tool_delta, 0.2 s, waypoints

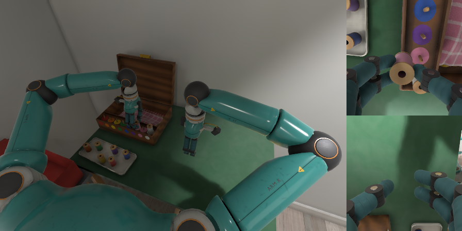R 58 517 391, 0 100 0, -38 0 -93, 24, tips 0 -21 146, 12 20 146, -12 20 147. L -184 565 568, -1 100 1, 38 0 92, 18, tips 0 18 145, 12 -18 147, -12 -17 146. Base. Camera 1479, -2 68 74, 100 3 0

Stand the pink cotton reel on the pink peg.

R500500500501499500501t500500500i500500500m500500500 L493532503500500501486t500488496i500510497m500508498 B500500500
